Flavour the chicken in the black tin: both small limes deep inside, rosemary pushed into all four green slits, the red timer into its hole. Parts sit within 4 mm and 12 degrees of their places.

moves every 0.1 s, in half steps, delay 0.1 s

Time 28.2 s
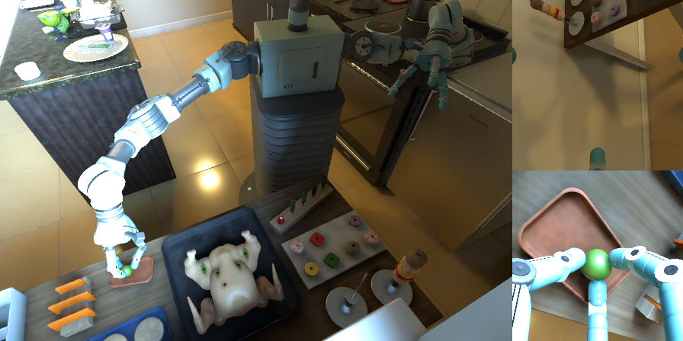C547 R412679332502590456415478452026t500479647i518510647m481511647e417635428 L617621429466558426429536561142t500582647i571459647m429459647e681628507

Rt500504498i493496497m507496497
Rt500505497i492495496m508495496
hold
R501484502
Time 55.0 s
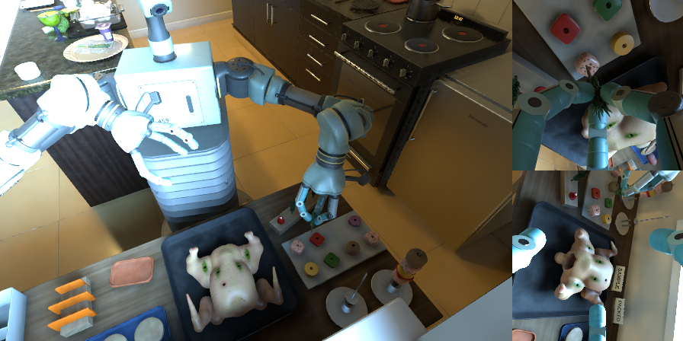C547 R456617367577562483516455412100t500442647i550529647m450529647e353614359 L531650347486595472550483415008t500512646i511494646m489494646e566630417

L377466442501518498500
L377466444501518498500e425458409
L376466446501518498500
L374468448499516498500
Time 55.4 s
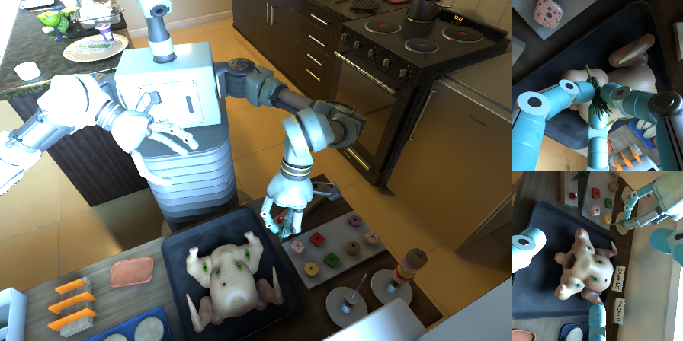C547 R456616367577562483516455412100t500442647i550529647m450529647e353614359 L510645337484595475540483410008t500512646i511494646m489494646e555623401

L381478452499516498500
L410504465
L446528478500506500500
L478530491
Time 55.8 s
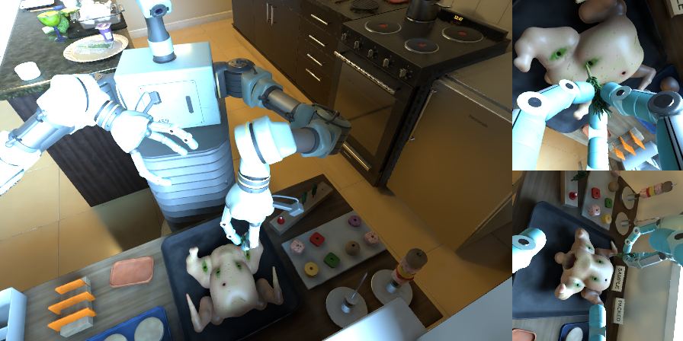C547 R456616367577562483516455412100t500442647i550529647m450529647e353614359 L490641328483596477532483407008t500512646i511494646m489494646e541618388

hold
hold
hold
hold
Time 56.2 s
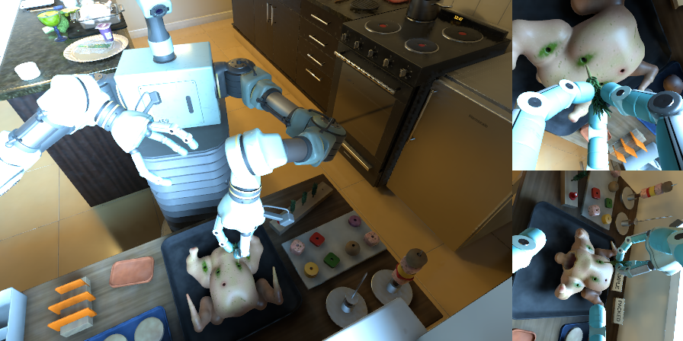C547 R456616367577562483516455412100t500442647i550529647m450529647e353614359 L488645326483596477531483406008t500512646i511494646m489494646e539620387

L499508502
L499518502498500501500
L501524502
L501524502
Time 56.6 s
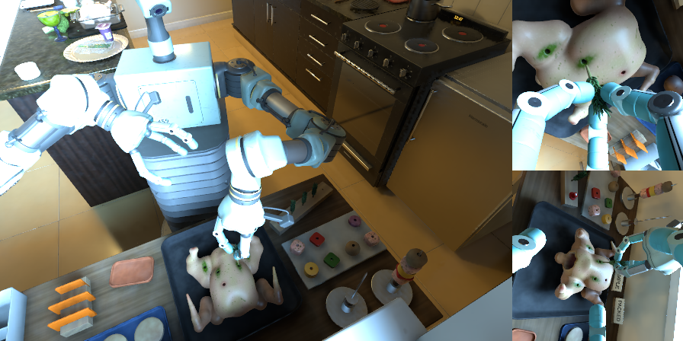C547 R456616367577562483516455412100t500442647i550529647m450529647e353614359 L487647326482595476531482407008t500512646i511494646m489494646e540622387

L502522501
L500522500
L500520500
L500520500499500502500
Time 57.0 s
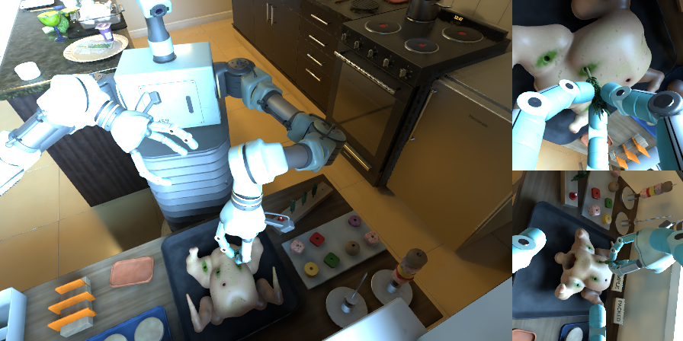C547 R456616367577562483516455412100t500442647i550529647m450529647e353614359 L488652326482595476531482407008t500512646i511494646m489494646e541625388

L504518501501500504500
L506520500
hold
L502516501501502502500
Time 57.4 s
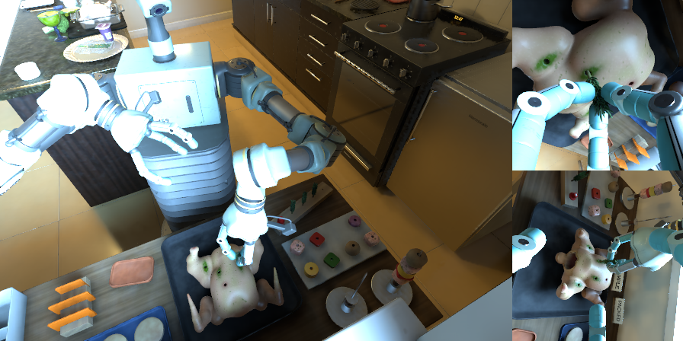C547 R456616368577562483516455412100t500442647i550529647m450529647e353614359 L489654326480595475531482407009t500513646i510495646m489495646e541628388

hold
L498514499502500501500
hold
Li492504496m511504494
L498510501t500496498i496502498m506502497
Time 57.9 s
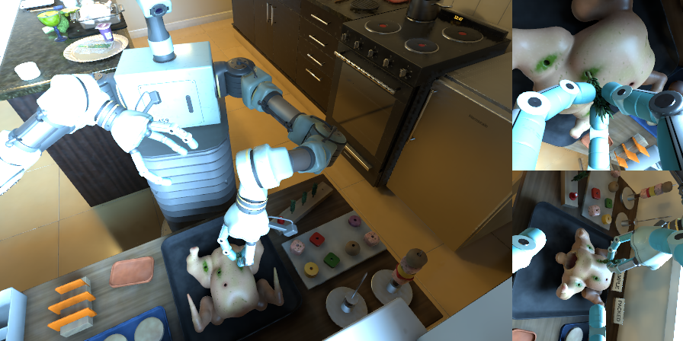C547 R456616367577562483516455412100t500442647i550529647m450529647e353614359 L489654326479595475531483407009t500513646i510495645m488495646e542628389

L495504503501500496500t500501500i499500500m500500501
L493496502t500502500i501499500m499500500
L493488504499500496500t500503500i503499500m498499500
L494478507499500496500t500503500i504498501m498498500
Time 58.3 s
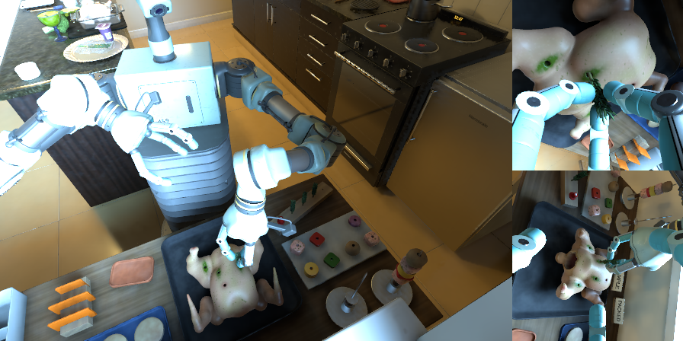C547 R456617367577562483516455412100t500442647i550529647m450529647e353614359 L488654326480595476531483407012t500515646i511494645m486494646e541628388

L498466508t500507500i508496501m494496500
L501452511i507496501m495496500
L505438512i505496501
L506424529500498500500m498498500e505456504
